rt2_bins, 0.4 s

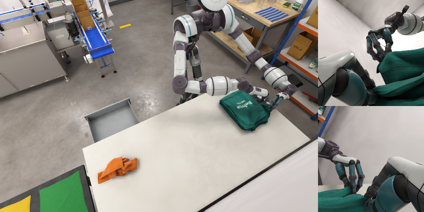R 792 84 990, 29 28 -92, 65 64 40, 0, tips 22 42 153, 30 61 154, 7 64 155. L 841 184 908, 22 -81 -54, -14 52 -84, 0, tips 21 -46 154, 30 -64 155, 5 -60 154. Base. Camera 1195 -943 2094, -54 23 -81, 44 89 -5

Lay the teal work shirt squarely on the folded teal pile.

0 128 128 128 128 128 128 254 128 128 128 128 128 128 128 128 128 129 121 130 132 130 128 255 128 128 128 128 128 128 128 128 128 128 128 128
